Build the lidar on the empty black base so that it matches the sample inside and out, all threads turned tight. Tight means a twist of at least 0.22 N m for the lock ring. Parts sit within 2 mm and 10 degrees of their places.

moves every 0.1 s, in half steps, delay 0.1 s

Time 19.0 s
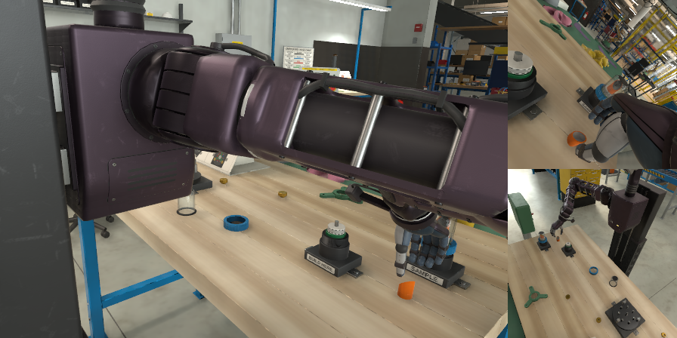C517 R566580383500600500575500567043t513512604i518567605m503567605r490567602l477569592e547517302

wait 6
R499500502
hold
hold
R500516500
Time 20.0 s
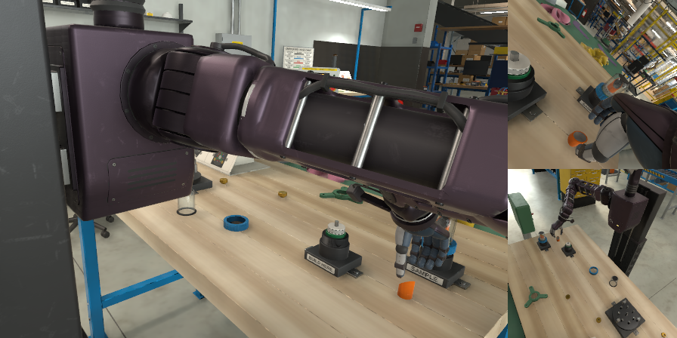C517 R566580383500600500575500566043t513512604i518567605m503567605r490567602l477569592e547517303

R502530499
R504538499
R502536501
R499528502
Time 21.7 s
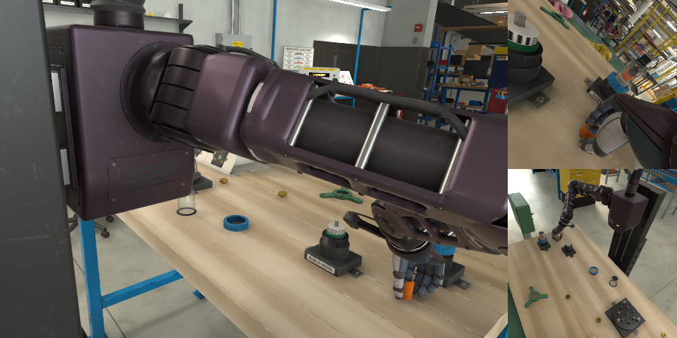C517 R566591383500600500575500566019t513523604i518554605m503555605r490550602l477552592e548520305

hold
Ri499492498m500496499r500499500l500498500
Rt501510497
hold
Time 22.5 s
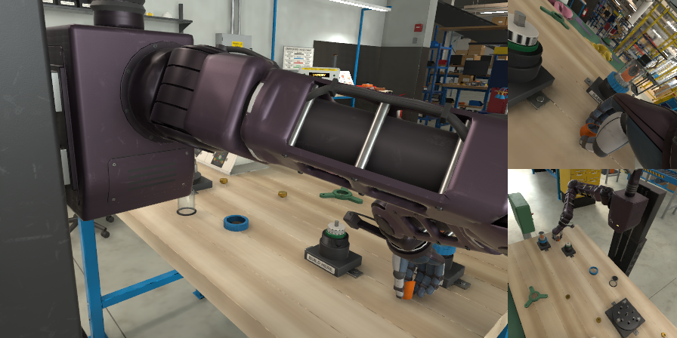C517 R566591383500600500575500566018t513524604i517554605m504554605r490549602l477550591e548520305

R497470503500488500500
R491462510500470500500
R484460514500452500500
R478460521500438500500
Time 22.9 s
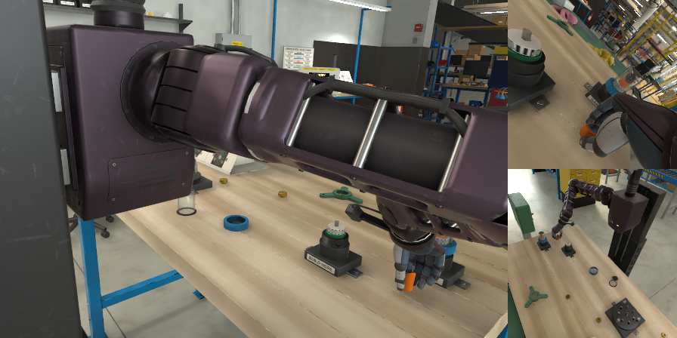C517 R565585384500600500560500580018t513524604i517554605m504554605r490549602l477550591e547517303

R476460527500432500500
R473460530500430500500e509484506
R471460530500428500500e512486516
R471462530500428500500e516488519
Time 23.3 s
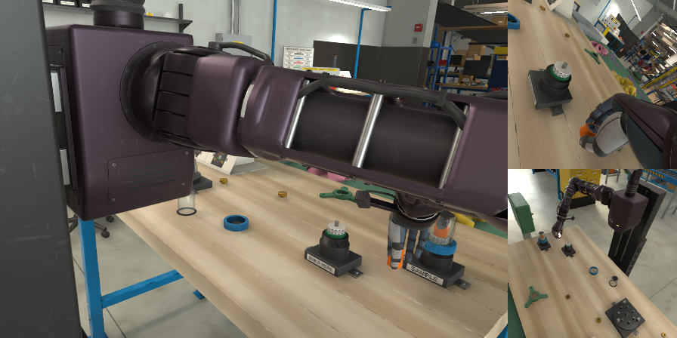C517 R560577389500600500522500597018t513524604i517554605m504554605r490549602l477550591e548515304

R469464529500428500500e521492530
R469464531500428500500
R468466533500428500500
R468466533500430500500
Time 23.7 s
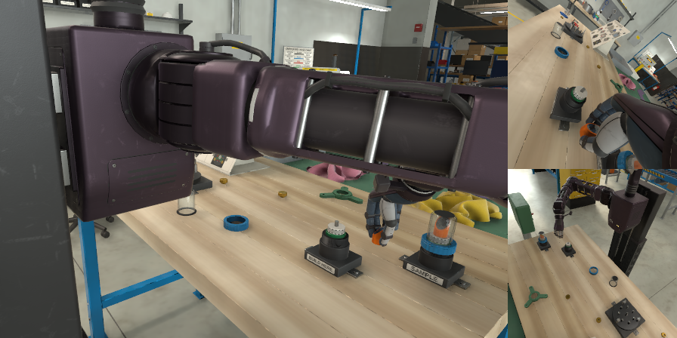C517 R555570395500600500472500596018t513524604i517554605m504554605r490549602l477550591e552513311

R466466532500430500500
R467468530499430502500
R467470530499430502500
R469472531500434500500e524490573
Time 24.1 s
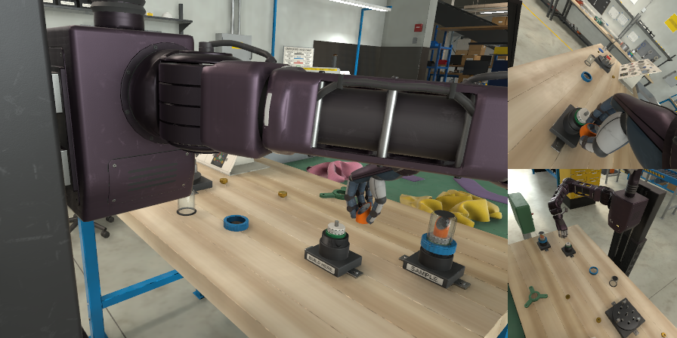C517 R548563401500600500430500571018t513524604i517554605m504554605r490549602l477550591e558513324

R471476530500440500500e519488567
R473482524500450500500e513492559
R478488521500460500500
R484494514500472500500
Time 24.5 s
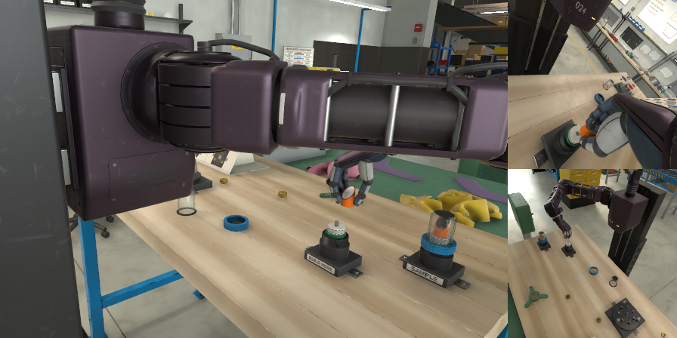C517 R543559407500600500406500535018t513524604i517554605m504554605r490549602l477550591e561511336

R490502508500482500500
hold
Re498482506
Re499480504
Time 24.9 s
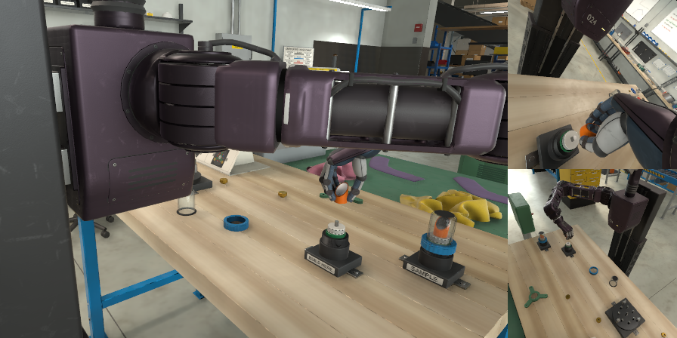C517 R542559408499600500404499527018t513524604i517554605m504554605r490549602l477550591e561511339

Re499482504
R498498501
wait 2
Rt500510498i500493498m500495498
hold
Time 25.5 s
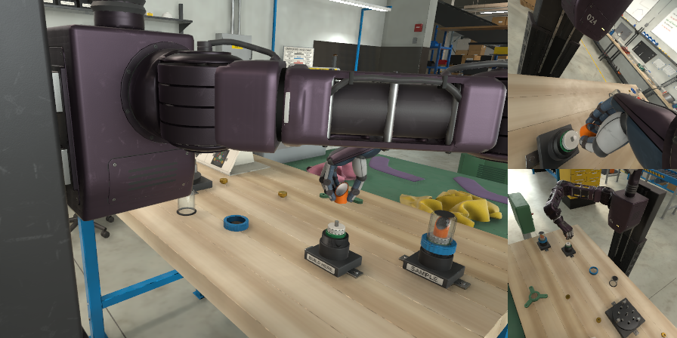C517 R542559408500600500404499527018t513524604i517554605m504554605r490549602l477550591e561511339

hold
R499512498498498499500
R501526496
R501532496
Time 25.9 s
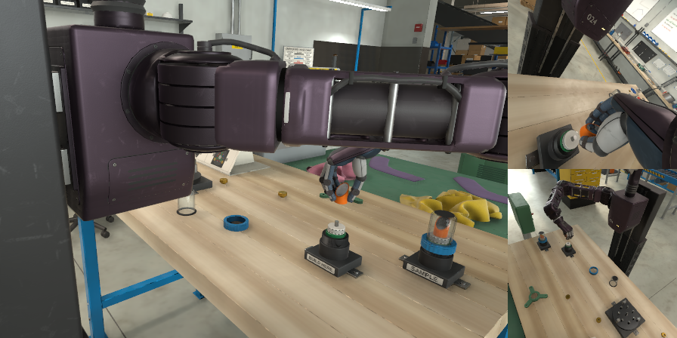C517 R542562408500600499404500527018t513524604i518554605m503554605r490549602l477550591e561512340

R501530498
R500526500
R498522499e502478507
R498518499e502476507
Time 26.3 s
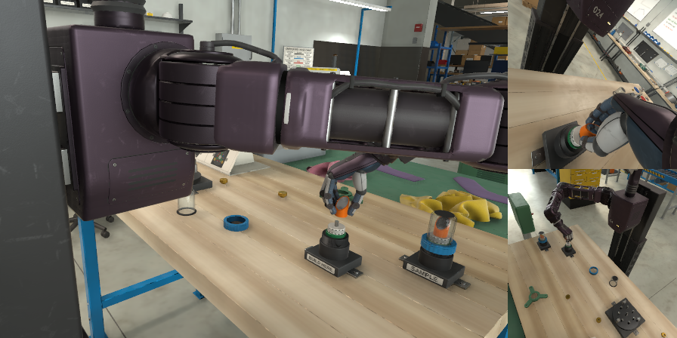C517 R542567407499600499404500527018t513524604i518554605m503554605r490549602l477550591e562512340

R498514501e501490504
R496512501e499508502
R498506499e500504500
R498504499e500502500
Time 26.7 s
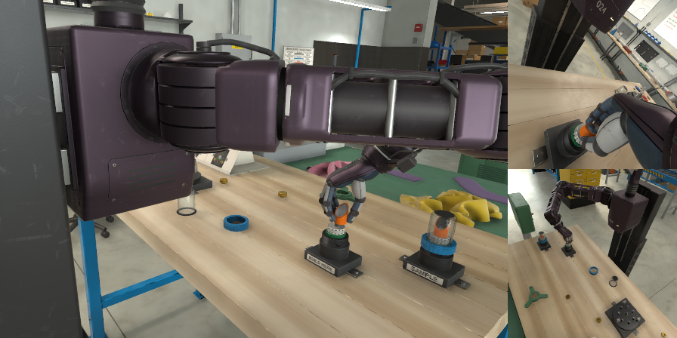C517 R542569407500600499404500527018t513523604i518554605m503553605r490549602l477550591e562511341

hold
hold
hold
R499502502
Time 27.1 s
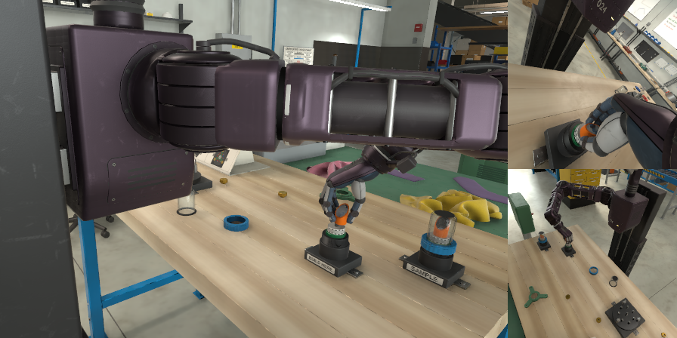C517 R542569407500600500404500527018t513523604i518553605m503553605r490549602l477550591e562511341

R497502503
hold
R496502501
R494502498
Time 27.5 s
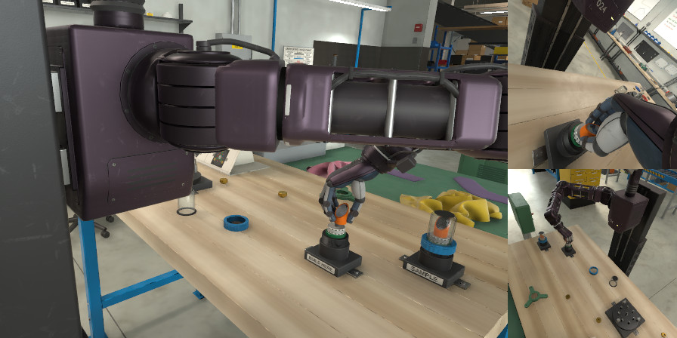C517 R542569408500600500404500527018t513523604i518553605m503553605r490549602l477550591e562511341

hold
R497502497
R501502496
R503502497
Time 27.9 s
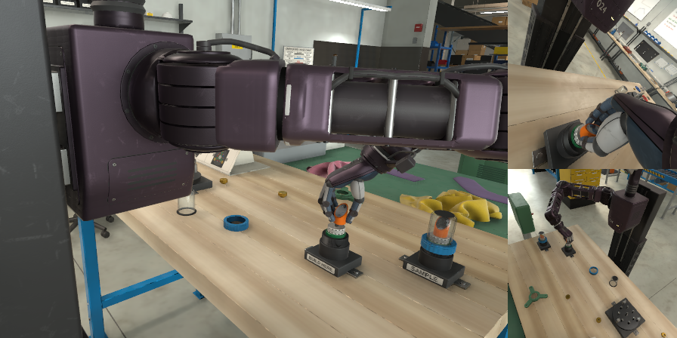C517 R542569407500600500404500527018t513523605i518553605m503553605r490549602l477550591e562511340

R502502501t501512497i500495499m500497499
R501502502
R501502504
R498504506
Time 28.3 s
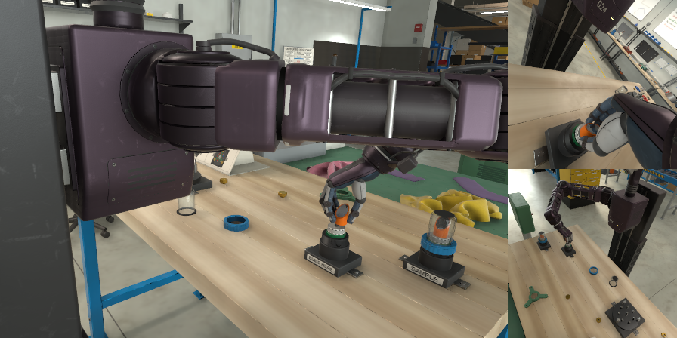C517 R543569407500600500404500527018t513524604i518554605m503554605r490549602l477550591e562511341

R495504503
hold
R496504499
hold
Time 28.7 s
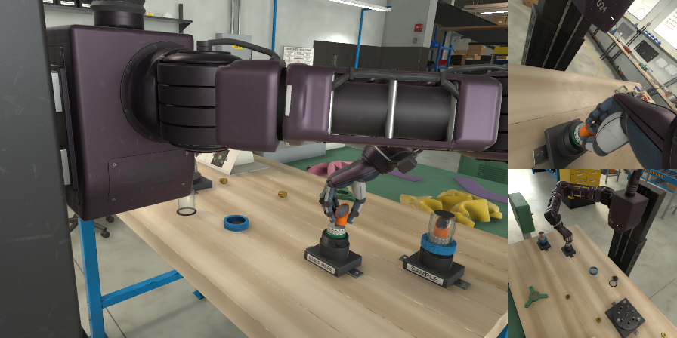C517 R543570407500600500404500527018t513524604i518554605m503554605r490549602l477550591e562512341

hold
R498502501500492500500
R497502503500486500500
R497502505500496500500
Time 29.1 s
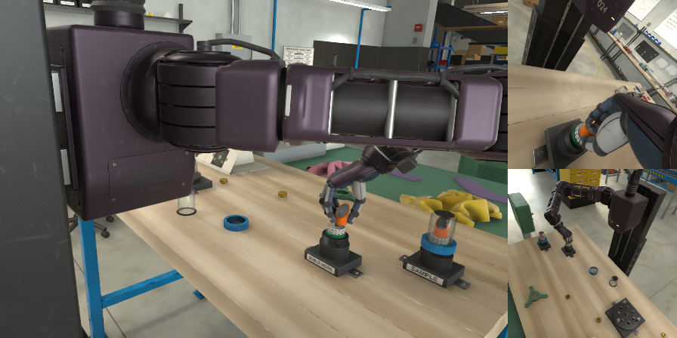C517 R543570408500600500402500522018t513524604i518554605m503554605r490549602l477550591e562512342

R495502503498510499500
R492502500498518499500
R493502496500516500500
R495502495500504500500
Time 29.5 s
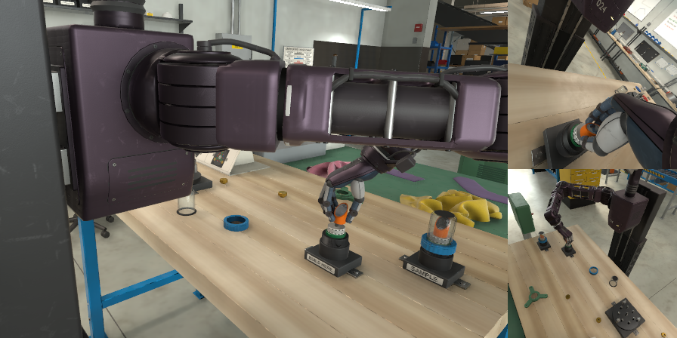C517 R542569408500600499404500529018t513524604i518554605m503554605r490549602l477550591e561512340

R500502494500490500500
R502502494500482500500i499493498
R505502497500484500500
R504502501498496499500e502494509
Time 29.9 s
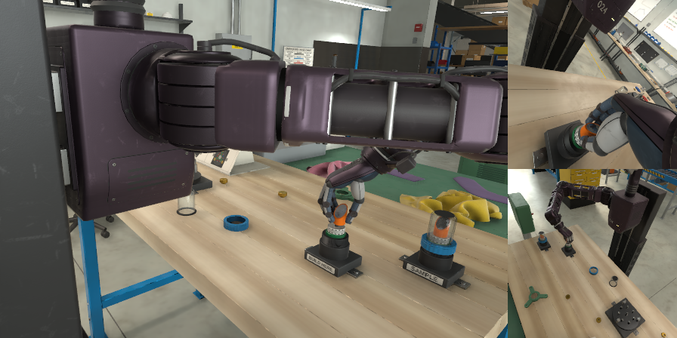C517 R542570407499600500403499523018t513524604i518554605m503554605r490549602l477550591e562512341

R503502505498510499500
R500502506500518500500
R498502506500518500500
R497502503500504500500
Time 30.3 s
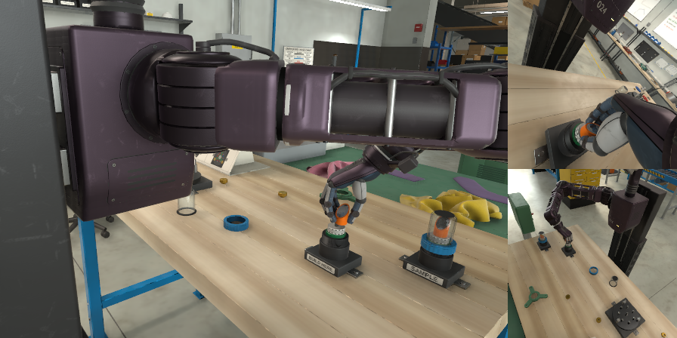C517 R543570407499600499405499530018t513524604i518554605m503554605r490549602l477550591e561511340

R496504501500490500500
hold
hold
hold
